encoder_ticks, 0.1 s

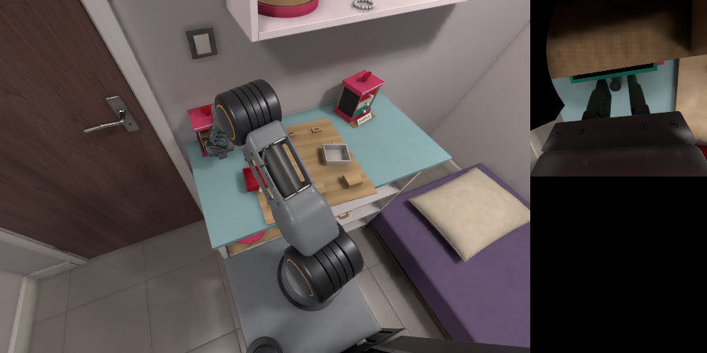R joints -12 49 97 -51 8 61, 621 96 842, 50 -1 -87, 0 -100 1, 28. Torso joints 521. Base. Camera 6 141 1536, 51 -20 -83, -37 -93 0
1914,2603,3153,1464,2137,2742,28,521,0,0,2048

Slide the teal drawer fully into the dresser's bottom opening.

1912,2608,3155,1233,2131,2979,28,521,0,0,2048
